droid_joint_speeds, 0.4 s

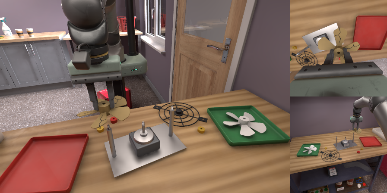R joints 3 53 -9 52 8 76 -4, 717 -82 1037, 0 1 -100, -11 -99 -1, 31. Torso joints 561. Base. Camera 1082 -63 1258, -84 22 -50, 27 96 -3

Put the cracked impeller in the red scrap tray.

[0.31, 0.12, -0.06, -0.17, 0.05, 0.06, 0.00, 1.00, 0.000, 0.000, 0.000, 0.000]
